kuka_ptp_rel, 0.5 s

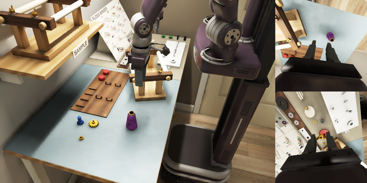R joints 3 9 39 100 -2 29 -73, 404 -212 169, 3 -2 -100, -95 31 -3, 35. L joints 30 16 16 119 0 30 -29, 338 349 199, 0 0 -100, 0 100 0, 36. Torso joints 734. Base. Camera 177 1026 700, 19 -76 -63, -97 -26 1

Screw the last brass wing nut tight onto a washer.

R: PTP_REL {A1 -15.92, A2 -6.07, A3 -0.93, A4 5.21, A5 0.60, A6 0.05, A7 -32.82}
R: GRIP(25.1)
L: PTP_REL {A1 -0.03, A2 0.09, A3 -0.01, A4 -0.10, A5 -0.02, A6 0.04, A7 0.05}
